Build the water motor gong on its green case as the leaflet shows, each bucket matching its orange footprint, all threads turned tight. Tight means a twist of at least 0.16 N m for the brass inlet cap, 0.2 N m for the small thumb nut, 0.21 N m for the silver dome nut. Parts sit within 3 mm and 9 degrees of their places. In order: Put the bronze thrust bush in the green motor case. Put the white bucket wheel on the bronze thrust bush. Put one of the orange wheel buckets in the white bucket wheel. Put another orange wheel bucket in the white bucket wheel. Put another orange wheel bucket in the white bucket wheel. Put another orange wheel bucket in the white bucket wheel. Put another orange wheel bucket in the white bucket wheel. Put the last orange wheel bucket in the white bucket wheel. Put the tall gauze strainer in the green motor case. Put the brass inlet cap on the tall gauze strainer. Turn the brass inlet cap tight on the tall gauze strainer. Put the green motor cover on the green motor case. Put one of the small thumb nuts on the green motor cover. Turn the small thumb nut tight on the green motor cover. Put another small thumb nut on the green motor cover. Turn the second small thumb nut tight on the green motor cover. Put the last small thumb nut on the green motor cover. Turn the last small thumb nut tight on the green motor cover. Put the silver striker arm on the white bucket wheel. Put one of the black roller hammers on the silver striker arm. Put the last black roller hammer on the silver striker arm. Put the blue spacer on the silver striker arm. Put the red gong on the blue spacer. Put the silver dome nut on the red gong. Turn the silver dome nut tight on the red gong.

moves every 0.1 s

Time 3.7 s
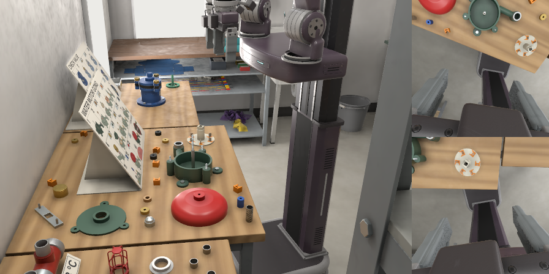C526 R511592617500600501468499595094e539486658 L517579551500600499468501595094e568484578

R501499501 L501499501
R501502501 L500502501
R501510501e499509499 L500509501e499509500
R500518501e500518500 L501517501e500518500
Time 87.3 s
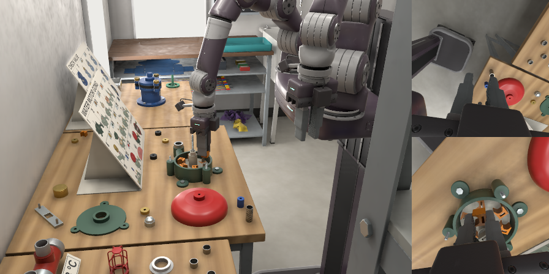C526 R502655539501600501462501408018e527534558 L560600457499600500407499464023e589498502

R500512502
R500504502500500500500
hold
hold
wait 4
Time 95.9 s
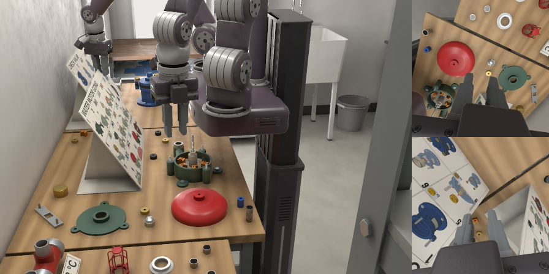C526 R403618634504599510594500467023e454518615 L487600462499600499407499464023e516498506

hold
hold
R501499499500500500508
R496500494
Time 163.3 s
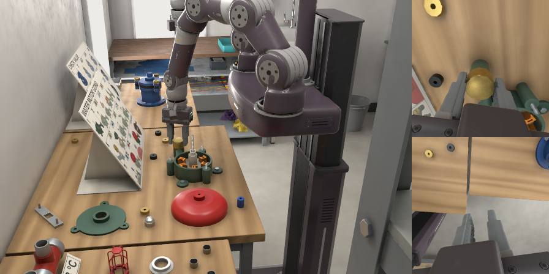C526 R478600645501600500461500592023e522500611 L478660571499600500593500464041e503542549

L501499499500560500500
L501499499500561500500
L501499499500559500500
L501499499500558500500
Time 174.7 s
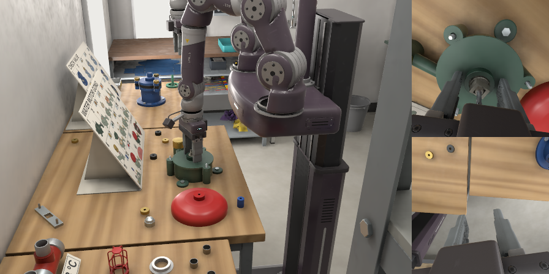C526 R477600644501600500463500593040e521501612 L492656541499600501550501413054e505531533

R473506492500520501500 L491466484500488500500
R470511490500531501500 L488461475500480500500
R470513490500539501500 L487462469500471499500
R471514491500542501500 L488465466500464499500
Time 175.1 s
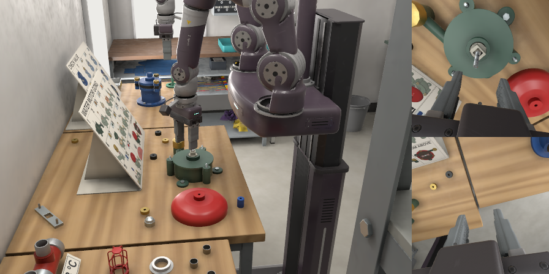C526 R464605641501600501503499600040e512504614 L487641532499600501571502430054e510519522

R472515491500543501500 L491467464500460499500
R473515492500543501500 L493469464499460500500
R472515492499543501500 L496470463499459500500
R472515492499542501500 L498470462499459499500
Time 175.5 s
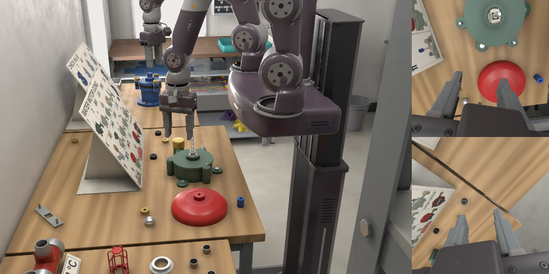C526 R452612638501600500563499578040e500510616 L483628517498600501598502482054e518510510

R473515492500537501500 L501471462500460499500
R474515492501530501500 L504473461500460499500
R478513493500519502500 L507473460499459499500
R483510495500510502500 L510473460499459499500
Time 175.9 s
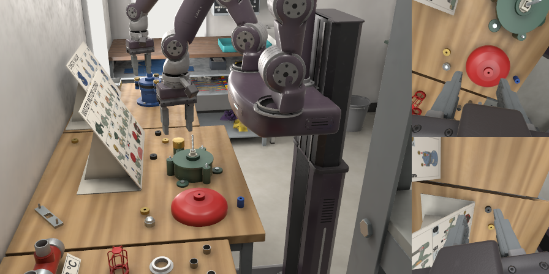C526 R440618634501600500590499544040e491517616 L484616500499600501592501540054e528504503

R490505497500504501500e493507500 L514473460499461499500e521487490
Re498503500 L517475460499464499500e521488493
L519477461499471499500
L521479465499481500500
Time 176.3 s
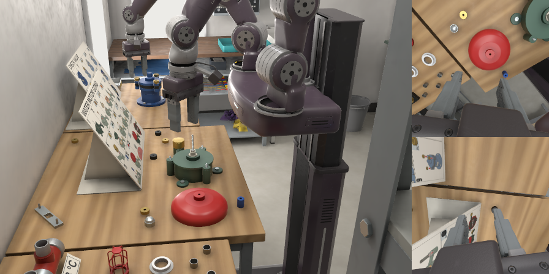C526 R438620634501600500591499541040e489519616 L491605484499600501560500580054e538499500

L519483473499489500500
L515489481500495499500
L509495490
Le498494499
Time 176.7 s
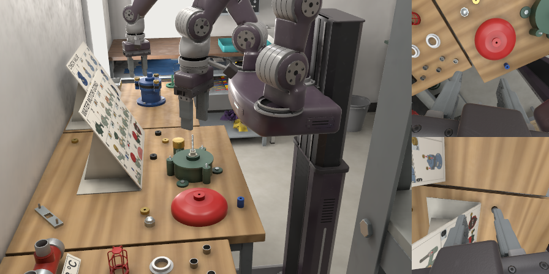C526 R438620634500600500591499541040e489519616 L497600475499600501551500586054e544498500

Le497494499
L501499500499500500500
hold
hold
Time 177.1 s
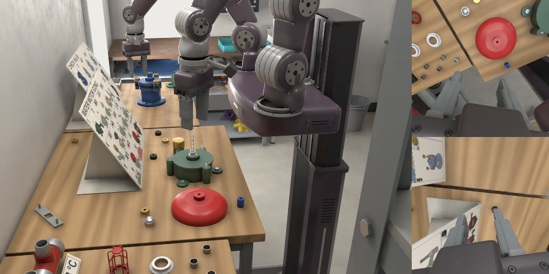C526 R438620634501600500591499541040e489519616 L497600475499600500551500586054e543497500

hold
L501500499
hold
R502499499 L501500499
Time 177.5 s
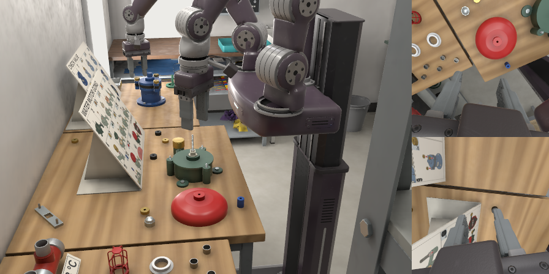C526 R438620634501600500591499541040e489519616 L497600475499600500551500586054e543497500

L501500499
hold
hold
B501500500
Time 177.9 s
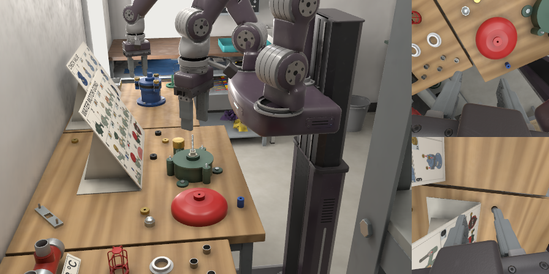C526 R438620634500600500591499541040e489519616 L497600475499600500551500586054e543497500

B508500500
B522500500
B536500500
B547499499
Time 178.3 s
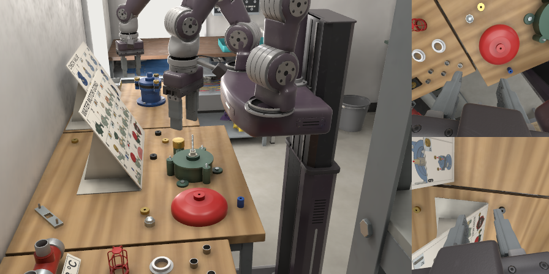C526 R429619632500600500591500541040e481519615 L488600474498600500551501586054e535497499

B552499499
B551499499
B545499500
B533500500
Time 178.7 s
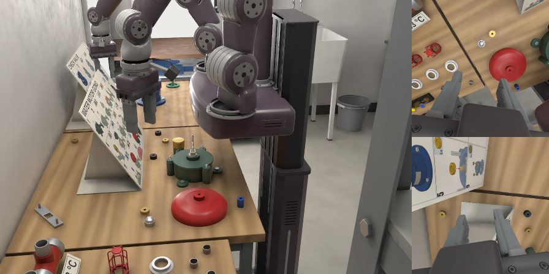C526 R405620630501600500591499541040e460519613 L464601472500600500552500586054e514497497

B518500500
hold
R505497500
hold
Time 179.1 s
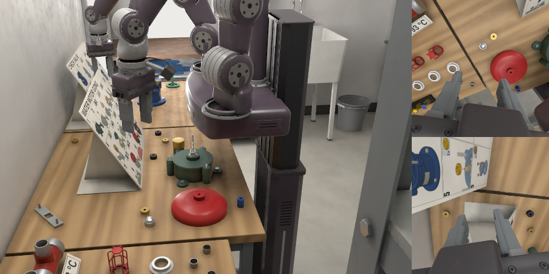C526 R405619630500600500591500541040e456518612 L464600472499600500552501586054e510497497

hold
hold
hold
hold
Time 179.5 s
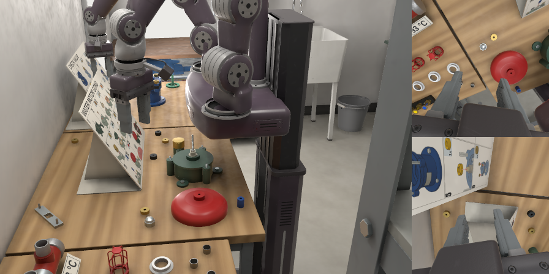C526 R404620630501600500591499541040e455519612 L462600471499600500552500586054e509497496

hold
hold
hold
R489499492
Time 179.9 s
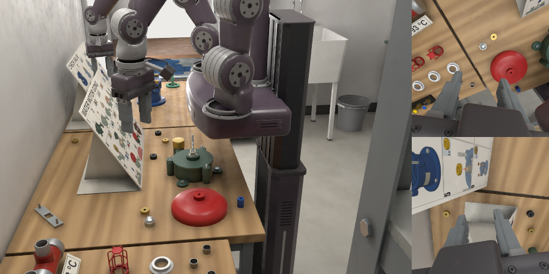C526 R404620630500600500591499540040e455519612 L463600472499600500552501586054e509497496

R478499483
R471502476
R468506473
R470514470
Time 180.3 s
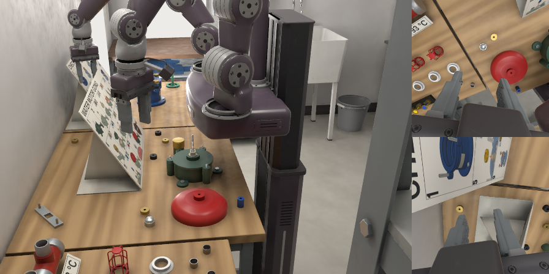C526 R391622620501600501591499540040e448524608 L463600471499600500552501586054e509497496

R473522469
R479533469
R485543470
R490549473
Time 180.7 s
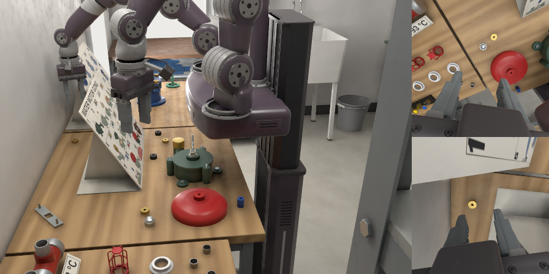C526 R382637607501600501591498540040e438537602 L463600471499600500552501586054e509497496

R494552475
R496549479
R498545483
R499534488
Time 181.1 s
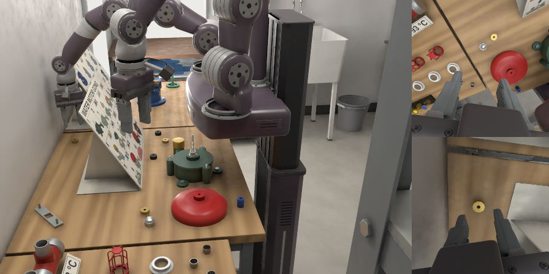C526 R381658598501600501591498540040e432552597 L463600471499600500552501586054e509497497

R499522492
R500510496
R501503499
hold
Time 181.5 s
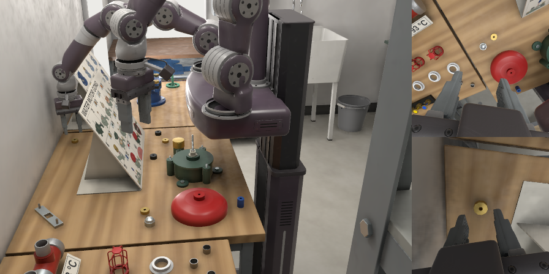C526 R380662597501600501591499541040e431557596 L463600471499600500552500586054e509497497

hold
hold
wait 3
R501505501500499500500
R501512502
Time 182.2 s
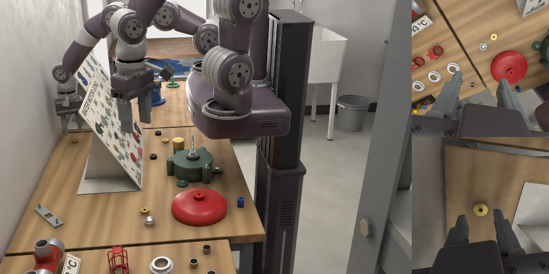C526 R380663597501600501591499541040e430558596 L463600471499600500552500586054e509497496

R501518502
R501519501
R501516500
R501512500
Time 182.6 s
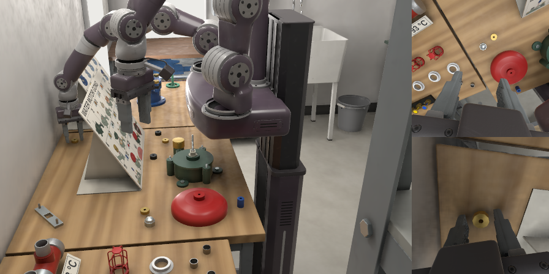C526 R380671597501600501591499541040e429564596 L463600471499600500552500586054e509497496

R501506500
hold
hold
hold
R501499500500500500460
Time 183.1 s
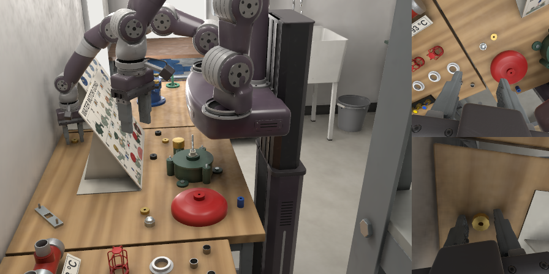C526 R380672597501600501591499541040e429566596 L463600471499600500552500586054e509497496

hold
hold
hold
R502492502
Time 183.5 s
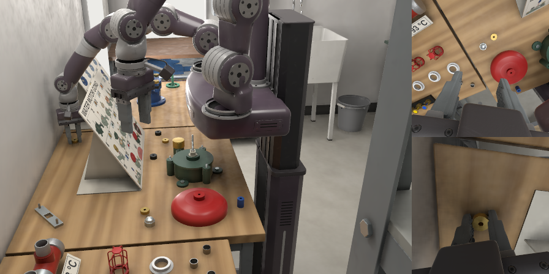C526 R380672597501600501591499541025e429566596 L463600471499600500552500586054e509497496

R503479505
R504466508
R504456511
R504450514
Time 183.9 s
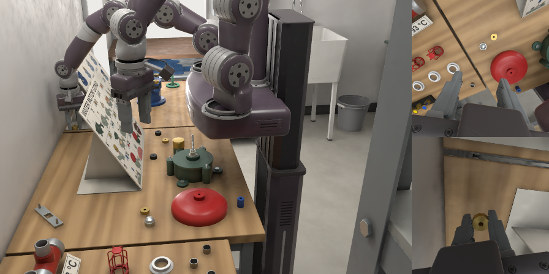C526 R381657601500600501591500541025e431554598 L463600471499600500552500586054e509497496

R504446516
R505445518
R507446519
R510449522
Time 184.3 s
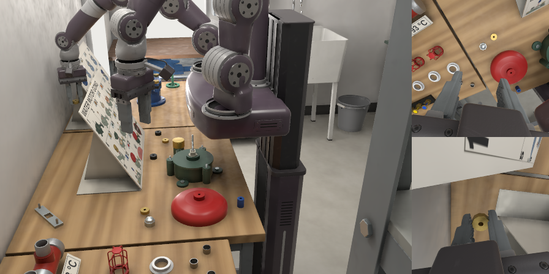C526 R383635609500600501591500541025e438538602 L463600471499600500552500586054e509497496

R514454525
R520463528
R526473531
R530483530
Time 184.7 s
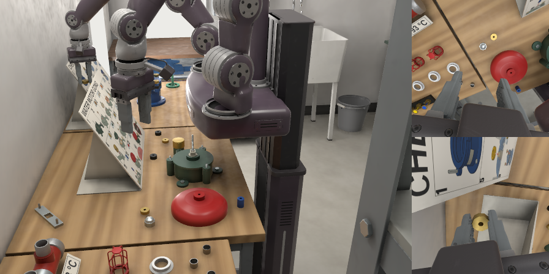C526 R392621621500600500591500541025e447526608 L463600471499600500552500586054e509497496

R532490529
R529496524500500500500
R523499518
R514500511
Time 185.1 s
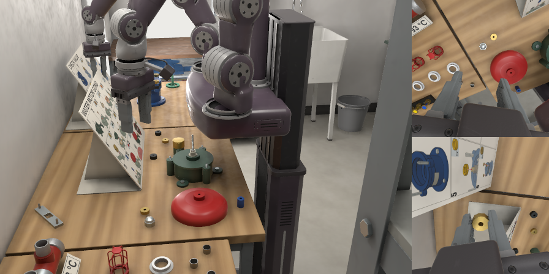C526 R402619630500600500591500541025e454520612 L463600472499600500552500586054e509497496

R507500504
hold
hold
hold
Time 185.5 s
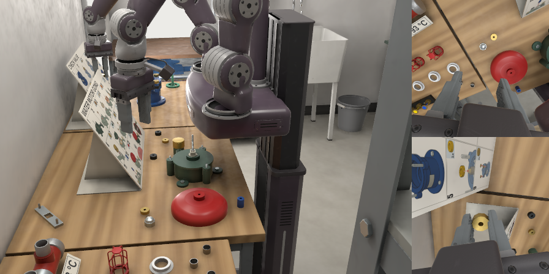C526 R403620631500600500591500541025e455520613 L463600471499600500552500586054e509497496

B497500500
R501499500 B488501500
B475503500
B462504500
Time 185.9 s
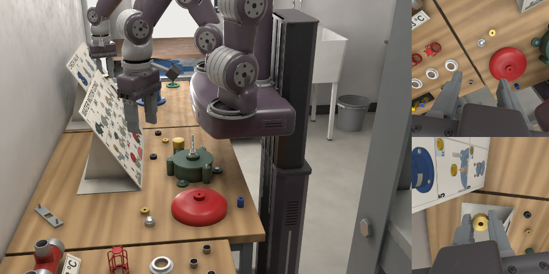C526 R409621631501600500591499541025e460520613 L469601472500600500552500586054e515497497

B452505500
B444505500
B439506499
B437506499
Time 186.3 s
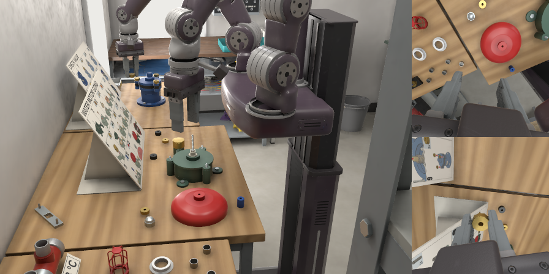C526 R435620632500600500591500541025e483520614 L495600473499600500552501586054e538497497

B438506500
B442506500
B449505499
B457504499
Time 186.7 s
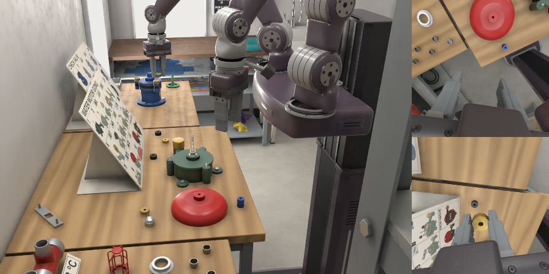C526 R460619633500600500591500541025e508520614 L520600473499600500552501585054e562497498

B469503500
B482502500
hold
hold
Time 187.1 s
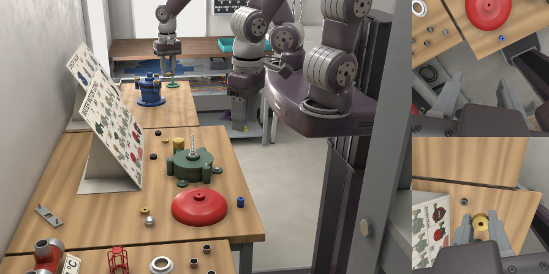C526 R466619633500600500591500541025e517520615 L526600473499600500552501585054e571497498

hold
hold
hold
hold
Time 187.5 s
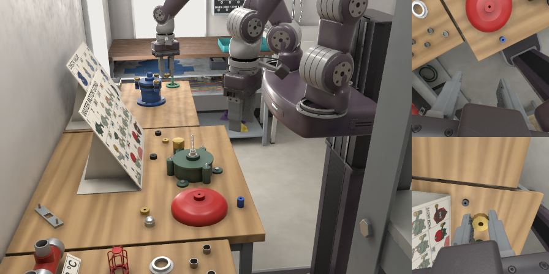C526 R466620633500600500591500541025e517520615 L525600473499600500552501585054e571497498

hold
hold
hold
hold
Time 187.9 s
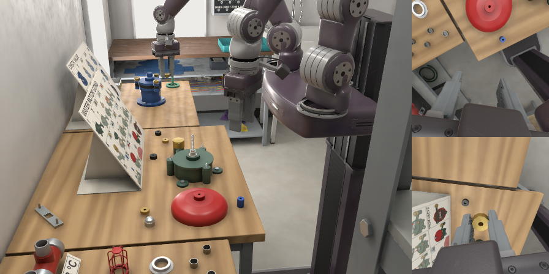C526 R465620633500600500591500541025e517520615 L525600473499600500552500585054e571497498

R503499488500497500500
R504500474500493500500
R505503463500482500500
R505507457500470500500
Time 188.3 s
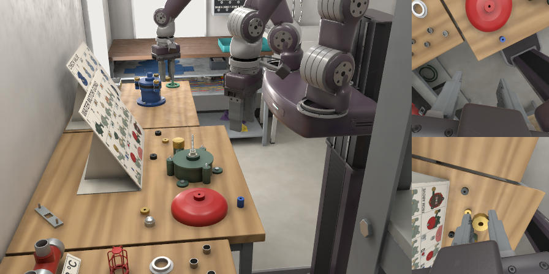C526 R467621621500600501581499558025e518519610 L525600473499600500552501585054e571497498

R505509459500461500500
R504509465500457500500
R504508470500455500500
R504507473500454500500
